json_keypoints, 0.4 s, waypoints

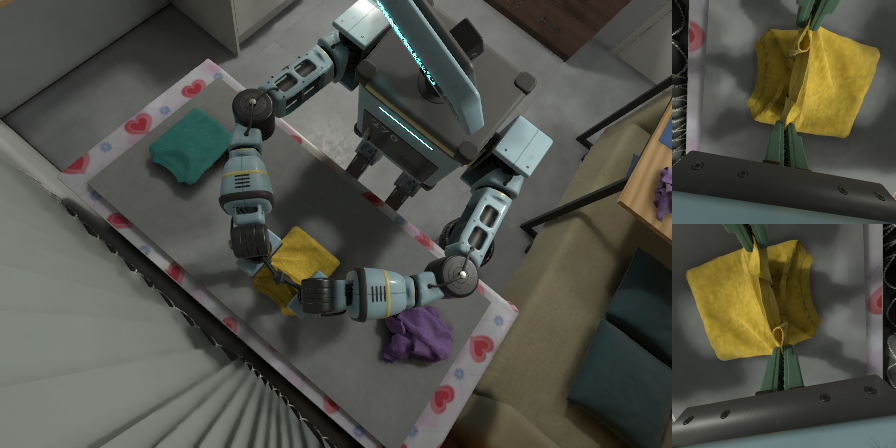R 589 -63 112, -6 11 -99, 100 2 -6, 4. L 588 69 114, -5 -13 -99, -100 1 5, 4. Base. Camera 708 81 1086, -32 -7 -95, -62 77 16
{"right": {"points": [596.2, -76.5, 230.6, 577.4, -63.3, 112.2, 601.0, -62.9, 110.9]}, "left": {"points": [593.3, 84.7, 233.3, 576.0, 69.2, 115.0, 599.6, 69.1, 113.9]}, "base": [0.0, 0.0, 0.000]}

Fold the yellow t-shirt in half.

{"right": {"points": [602.1, -76.5, 225.6, 584.6, -63.4, 107.2, 604.6, -63.1, 106.0]}, "left": {"points": [598.6, 85.8, 228.5, 582.7, 69.9, 110.2, 602.6, 69.9, 109.2]}}
